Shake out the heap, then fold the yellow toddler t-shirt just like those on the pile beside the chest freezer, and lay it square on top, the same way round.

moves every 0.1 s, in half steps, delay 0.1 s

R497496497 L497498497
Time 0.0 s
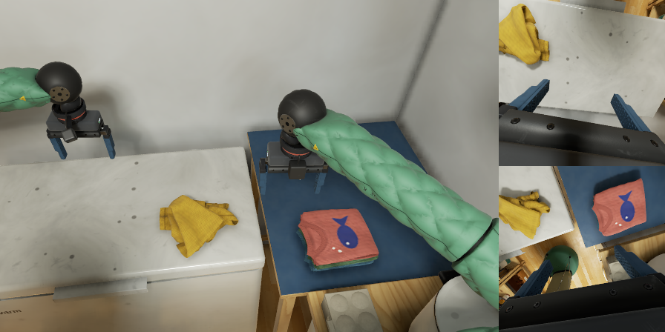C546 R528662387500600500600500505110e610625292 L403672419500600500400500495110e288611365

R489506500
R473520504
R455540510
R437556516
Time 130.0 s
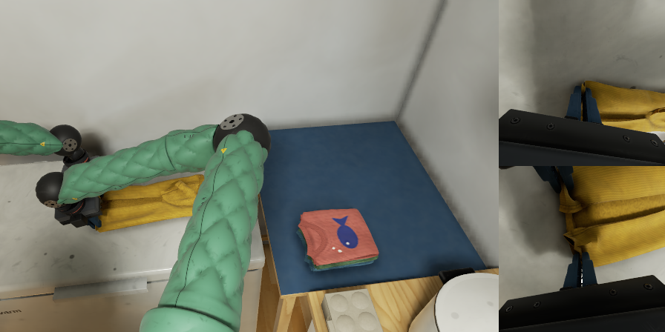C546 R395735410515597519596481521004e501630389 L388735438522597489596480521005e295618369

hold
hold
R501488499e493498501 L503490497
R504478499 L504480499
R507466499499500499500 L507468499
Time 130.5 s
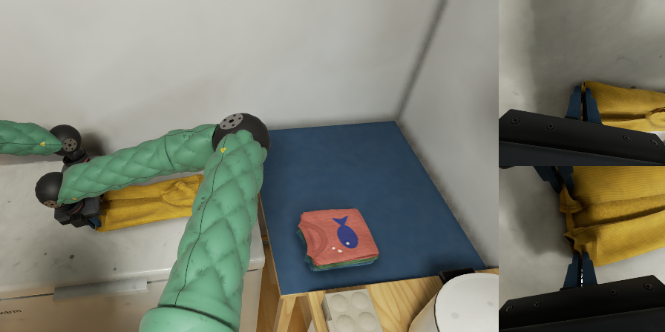C546 R395734410515597519596481521004e501629389 L388734438522597489596480521005e295617369

R510458499500500497500 L513456499501500499500
R518444502 L520442500
R528432503 L528432503
R539428506499500504500 L539428506499500504500
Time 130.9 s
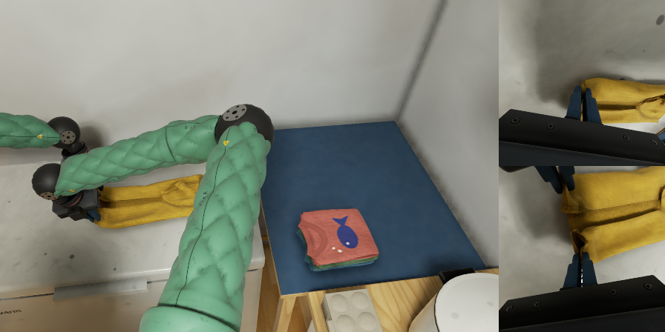C546 R397725411517597520596479521004e504622389 L391726438523597490596479521005e294613368

R549428508498500507500 L549426508498500507500e556470524
R561434508498500510500 L559432510497500511500
R566438511497500514500 L568438513497502514500
R575448514495500515500 L575448511497500517500
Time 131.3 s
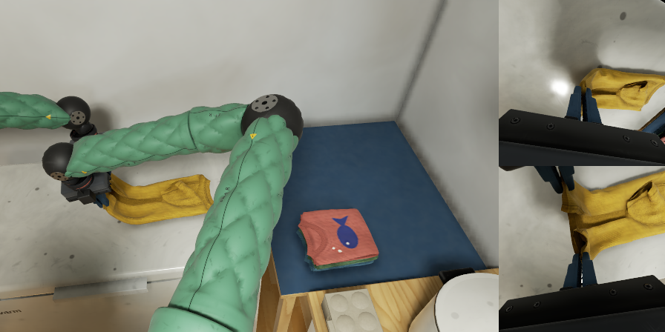C546 R409709413511598519597485521004e524613383 L403709441517598488597486521005e307601373

R580458514497500517500 L580456514497500517500
R585470516497500517500e601504452 L586470514497500517500
R587484516495500518500 L587482516498500518490
R587496516495500521500 L587494516497500520500
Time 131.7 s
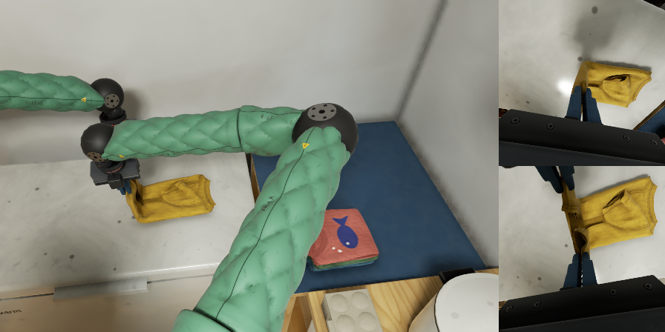C546 R426701417498599516598498522004e547613373 L420701445505599485598499521005e330598379

R587508516495500521500 L587506516497500523500
R585520516495500521500 L583520514497500523500
R578528514495500521500e572540445 L578530514497500523500
R570538513497502523500e562544449 L570538513497500523500
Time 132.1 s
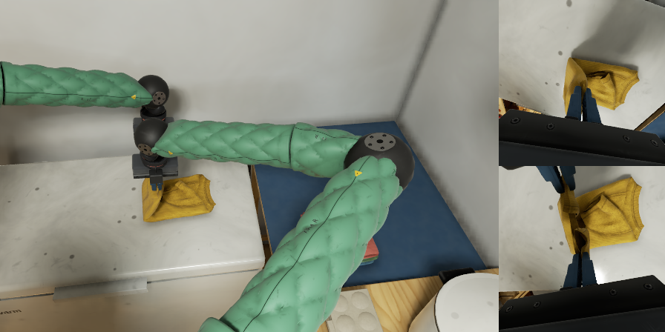C546 R446704421482598511596515522004e567620359 L440704449488598481596516521005e358603383

R568544513495502524500e553546452 L569544511497500523500
R562550510495500524500 L561550511497502523500e643614490
R555548511495500521500e516526479 L554550510497502523500e635628481
R545546509497500520500e526550469 L544548508498500521500e634626469
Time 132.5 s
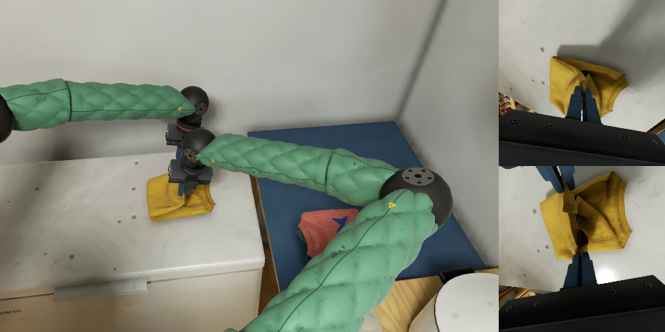C546 R459713424467594508593531520004e577627350 L454713452474594478593531520005e379615383

R538546505498500518500 L532548502498500518500
R528540501497500517500 L524538499498500516500
R518526502497500514500 L517526497498502513500e618610447
R508514500 L503516494498500510500e586594451
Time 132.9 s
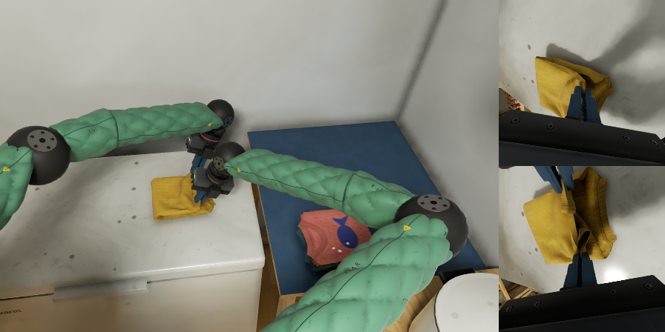C546 R469725427453588505587545519004e583636342 L464724454460588475587545519004e405638376

Le556560466
hold
hold
R499498496
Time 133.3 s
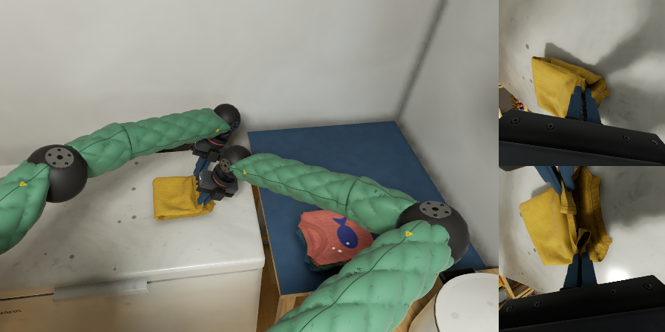C546 R470726427452587505586547519004e584637342 L464726454458587474586547519004e406641375

hold
R499498496
hold
hold
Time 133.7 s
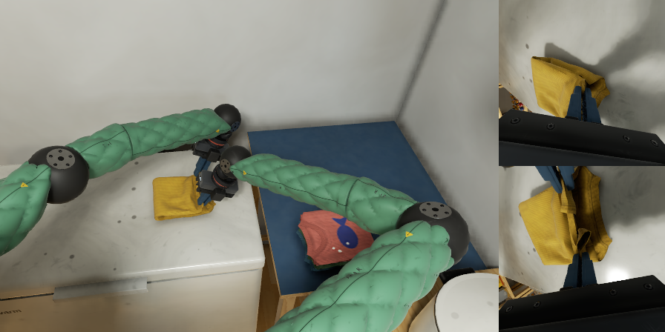C546 R470726427452587505586547519004e584637341 L464726454458587474586548519004e406642375

hold
hold
hold
hold
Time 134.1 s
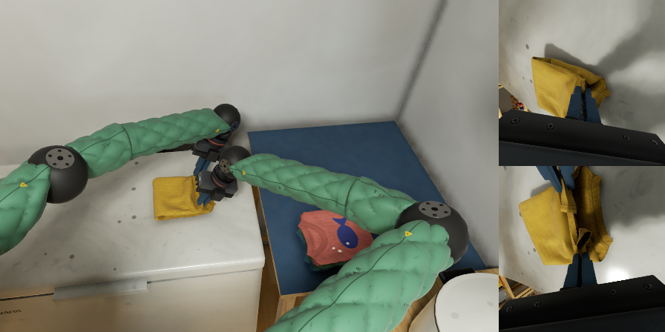C546 R470726427452587505586547519004e584637341 L464726454458587474586547519004e406642375

hold
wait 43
R501504499501500496500 L497506494503500494500
R504512501503500492500 L499514496504500487500
R504512501503500492500 L500512497503500489500
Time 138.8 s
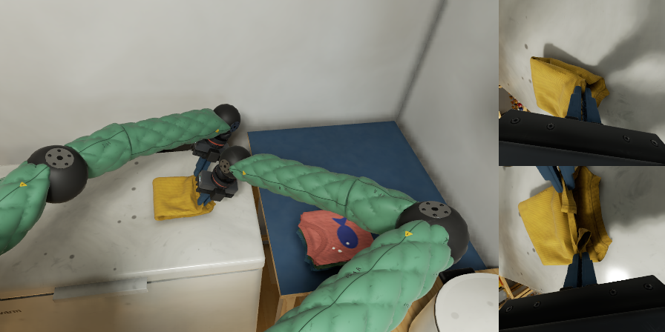C546 R470727427454588506587545519004e583637342 L464727455460588476587545519004e403641376

R506510500502500493500 L503508497502500493500
hold
L499498493
hold
